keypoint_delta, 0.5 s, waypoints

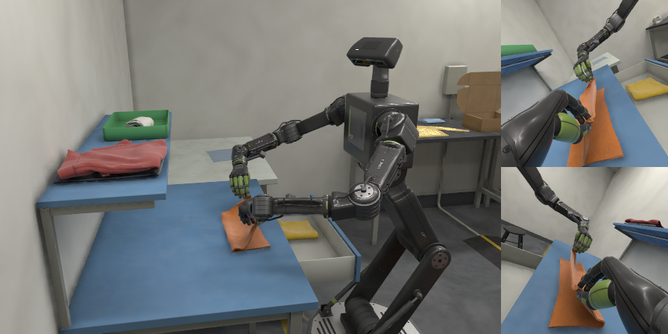R -24 659 1634, 16 86 -49, -12 -47 -87, 2, tips 15 38 125, 21 55 126, 3 55 125, -13 50 122, -28 51 109. L 13 660 1385, 4 90 43, 37 39 -85, 1, tips 15 -41 123, 21 -58 125, 4 -56 124, -13 -52 121, -28 -54 109. Base. Camera 1574, 0 31 95, 100 1 0

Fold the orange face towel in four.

R526518496482508516489515523t500503499i500498499m500500500r500500500l500500500 L525518516483508476492514471t502490496i499509497m500502499r500500500l500500500 B500500500
